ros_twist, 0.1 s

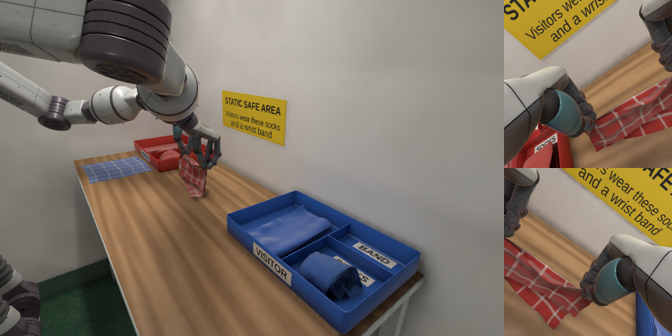R 693 -106 128, -1 0 -100, 100 6 -1, 0, tips 20 48 154, 29 62 155, 5 59 154. L 696 84 130, -1 0 -100, -100 7 1, 0, tips 20 -48 154, 30 -62 155, 5 -60 154. Base. Camera 262 -967 477, 56 75 -36, 80 -59 1

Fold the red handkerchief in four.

right_twist: {linear: {x: 0.054, y: 0.003, z: 0.087}, angular: {x: 0.00, y: 0.00, z: 0.00}}
right_gripper: {position: 0.000}
right_thumb: {thumb_x: 0.000, thumb_y: 0.000, thumb_z: 0.000}
right_index: {index_x: 0.000, index_y: 0.000, index_z: 0.000}
right_middle: {middle_x: 0.000, middle_y: 0.000, middle_z: 0.000}
left_twist: {linear: {x: 0.045, y: 0.004, z: 0.076}, angular: {x: -0.01, y: -0.02, z: -0.09}}
left_gripper: {position: 0.000}
left_thumb: {thumb_x: 0.000, thumb_y: 0.000, thumb_z: 0.000}
left_index: {index_x: 0.000, index_y: 0.000, index_z: 0.000}
left_middle: {middle_x: 0.000, middle_y: 0.000, middle_z: 0.000}
cmd_vel: {linear: {x: 0.000, y: 0.000}, angular: {z: 0.00}}
